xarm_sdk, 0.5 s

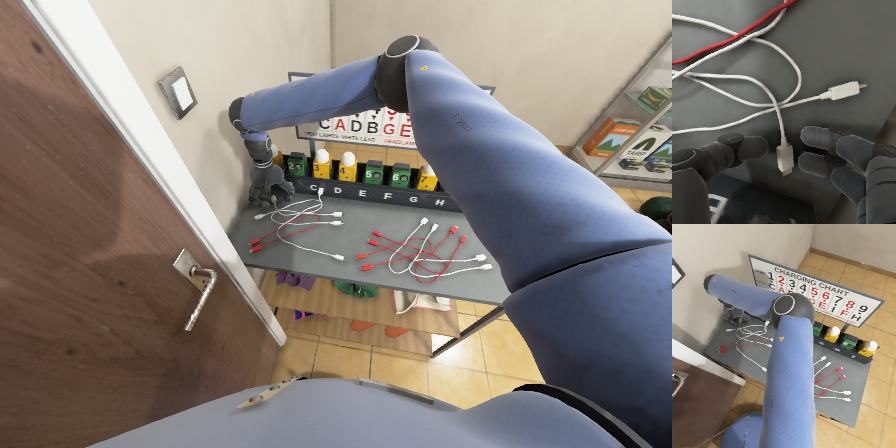R 782 258 9, 0 0 -100, -18 98 0, 32, tips 0 -28 159, 15 27 160, -15 27 160. Base. Camera 134 2 710, 62 2 -79, 3 -100 0
arm.set_servo_cartesian([781.8, 257.9, 9.1, 179.8, 0.2, -169.3])
arm.set_gripper_position(179)
arm.move_thumb(0.0, -27.9, 158.6)
arm.move_index(15.2, 26.7, 160.4)
arm.move_middle(-15.2, 26.6, 160.0)
base.move(0.0, 0.0, 0.0)

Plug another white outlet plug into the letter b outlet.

arm.set_servo_cartesian([781.8, 257.7, 30.6, 179.8, 0.1, -169.4])
arm.move_thumb(0.0, -27.8, 158.6)
arm.move_index(15.2, 26.8, 159.9)
arm.move_middle(-15.2, 26.4, 160.1)
